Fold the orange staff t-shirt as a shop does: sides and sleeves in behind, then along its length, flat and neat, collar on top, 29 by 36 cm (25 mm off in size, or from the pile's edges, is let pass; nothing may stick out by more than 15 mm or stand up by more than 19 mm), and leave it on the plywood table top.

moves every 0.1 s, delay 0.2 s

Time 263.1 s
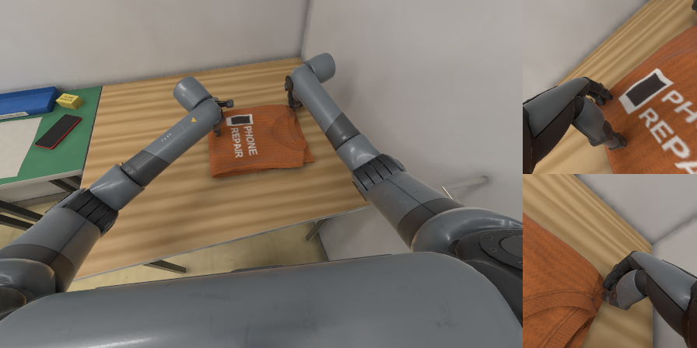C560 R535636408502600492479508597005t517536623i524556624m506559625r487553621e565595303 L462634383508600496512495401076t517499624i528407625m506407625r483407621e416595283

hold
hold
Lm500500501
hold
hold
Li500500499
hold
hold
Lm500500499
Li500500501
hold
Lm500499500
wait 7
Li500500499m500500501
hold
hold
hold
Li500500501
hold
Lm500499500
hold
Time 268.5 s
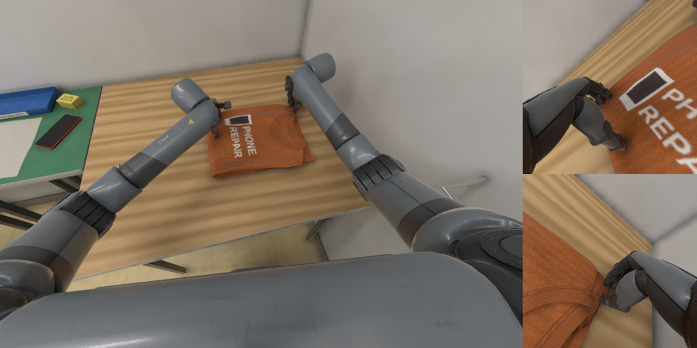C560 R535636408502600492479508597023t517527624i525564624m506568625r486563622e565595303 L460634383507600497512496401084t517503624i528403625m506403624r483402621e415596282

R500497500t500497500i501510500 L500493501i500501500
R500494500t501500500i501507500 L500492501
R500492500t500501500i500501500r500501500 L501492500i500502500m500502500
R500490500i500496500 L501493499
R500492500 L500494500
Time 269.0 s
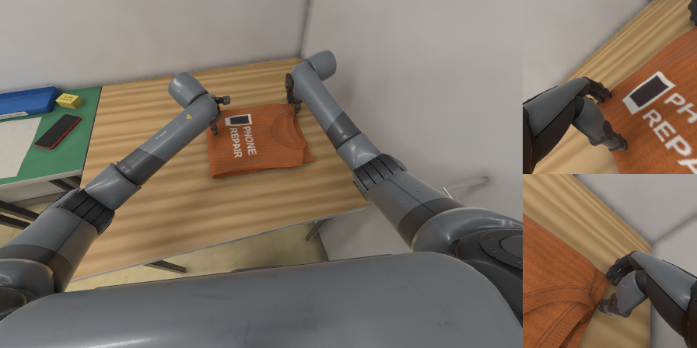C560 R535634407502600492479509597043t517518624i527580625m506575625r485575621e566595303 L460630383508600496512495401086t517504624i528402624m506400624r483403621e414594283

Ri500496500 Lm500501500
L500499500m500501500
R500500500
hold
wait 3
L501499499
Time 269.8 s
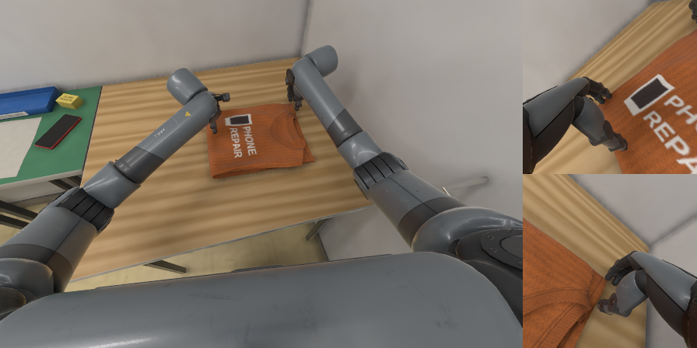C560 R535632408502600492479509597040t517518624i526575625m506575625r485575621e566594303 L461628383508600496512495401084t517504624i528403624m506403624r483403621e414594283

hold
L500500500
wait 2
L501499500
L501497499
L502496499
L504497500
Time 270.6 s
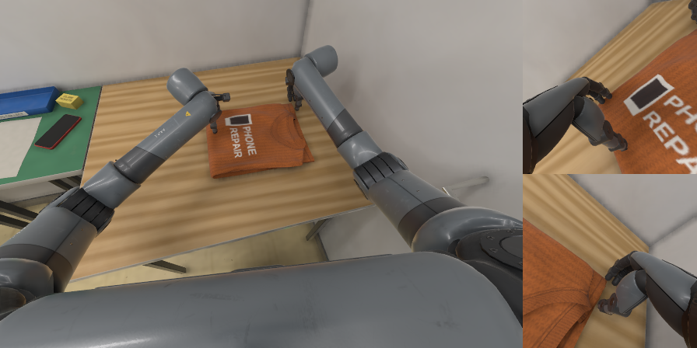C560 R535632408502600492479509597040t517518624i526575625m506575625r485575621e566594303 L461628382508600496512495401084t517504624i528403624m506403624r483403621e414594283

L511498500501499500500
L518498499502499501500
L529498498502500501500
L538498497503500500500
L535499498503500500500
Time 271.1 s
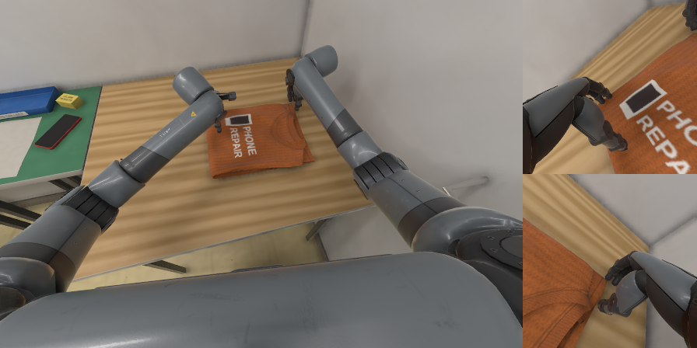C560 R535632408502600492479509597040t517518624i526575625m506575625r485575621e566594303 L466627382507600497513496401084t517504624i528403624m506403624r483403621e417594284

L526501499
L516505499501500500500
L508510499
L504512499
L502513499e500501499
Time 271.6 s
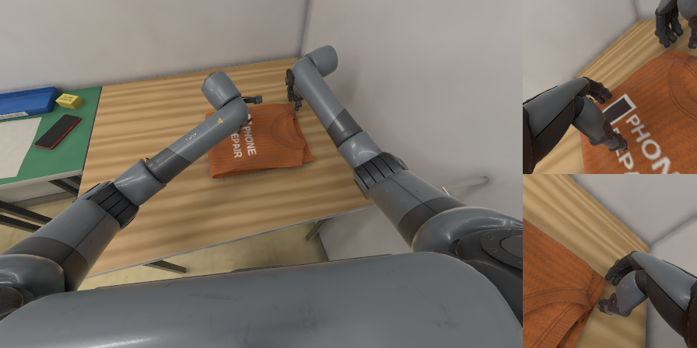C560 R535632408502600492479509597040t517518624i526575625m506575625r485575621e566594303 L481627382507600501513500401084t517504624i528403624m506403624r483403621e425596287

L501509500
hold
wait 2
L500501500
L500506500
L500509499
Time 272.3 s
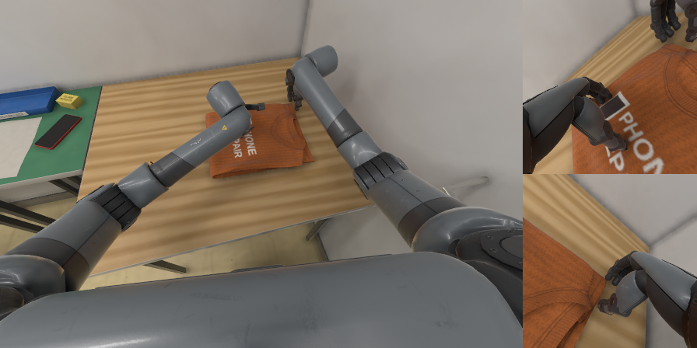C560 R535632408502600492479509597040t517518624i526575625m506575625r485575621e566594303 L482632381507600501513500401084t517504624i528403624m506403624r483403621e426597287

L500508500
L500506500
L500505500
L500506500i500500501
hold
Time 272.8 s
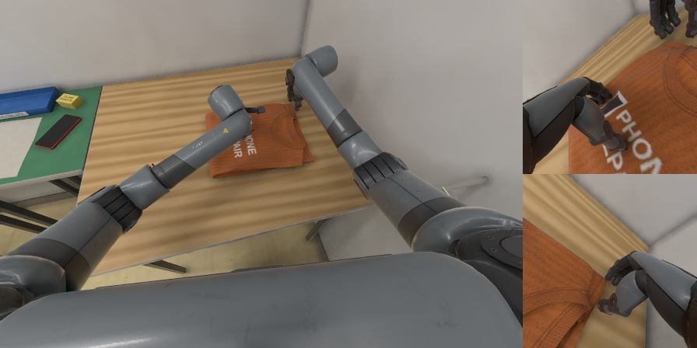C560 R535631408502600492479509597040t517518624i526575625m506575625r485575621e566594304 L483635382507600501513500401084t517504624i528403624m506403624r483403621e426597286

hold
Lm500499501
hold
Lt500499500i500499499
hold
R500500501 L500505500
R500497501 L500501499
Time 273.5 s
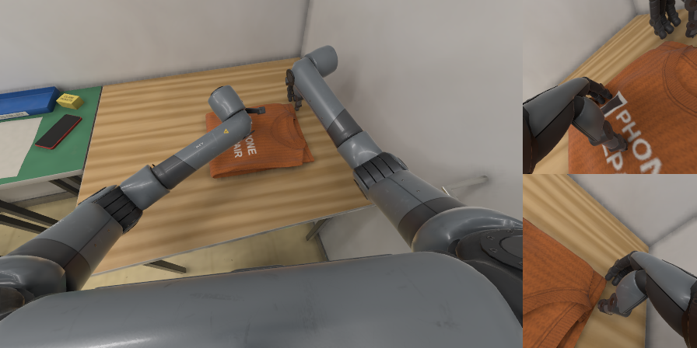C560 R535631408502600492479509597040t517518624i526575625m506575625r485575621e566594304 L483635382507600502513501401084t517504623i528404625m506403625r483403621e426598287

R500494500 L500496499t500498500
R500492499 L499492499
R500491498 L499488498
R499490496499500500500 L499486497t500501500
R498491495 L500487497
